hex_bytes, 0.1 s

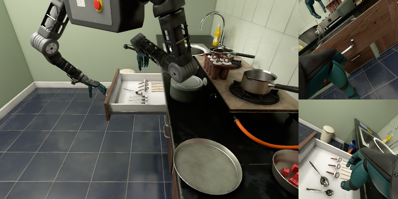R -46 451 1115, 0 100 1, 25 -1 97, 46, tips 15 17 124, 21 77 125, 4 77 126, -13 78 122. L -373 683 1125, 20 98 -1, -98 20 0, 96, tips 15 12 123, 21 -106 124, 4 -100 127, -13 -107 122. Base. Camera 682, 1 54 84, 100 -1 0

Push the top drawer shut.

80080080080080080086D8008008008008008008008008008008008007F96EA8518228127FF000800800800800800800800800800800800800800800800
